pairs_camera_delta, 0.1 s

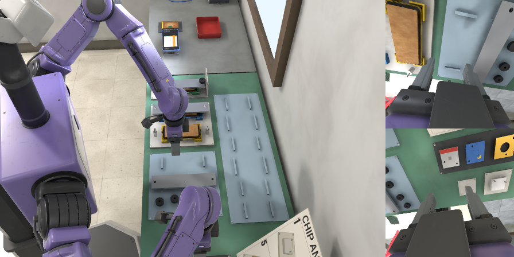R 14 299 930, 0 66 75, 6 75 -65, 63. L -58 53 1239, 0 65 76, 6 76 -65, 61. Base. Camera 1879, 0 -66 -76

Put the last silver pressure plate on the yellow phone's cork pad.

R: position x=+0 y=-1 z=+0 | L: position x=-6 y=+56 z=-43 rotation rx=-0.4 ry=+0.0 rz=+0.0 | base forward=+0 left=+0 turn_left=+0.0
